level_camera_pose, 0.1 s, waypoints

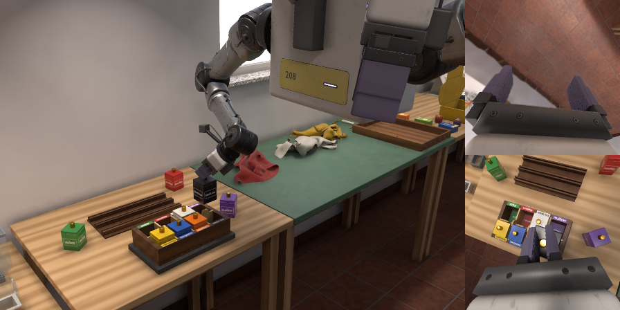R -92 555 1237, -66 70 27, 38 0 93, 14. L 141 116 435, -17 98 -9, 26 13 96, 94. Camera 785, 0 37 93, 100 0 0
R477639559434570527538500593014 L535529359483598491526513596094

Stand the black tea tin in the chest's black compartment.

R481647559432569523533500594000 L535529359484598491526513596094
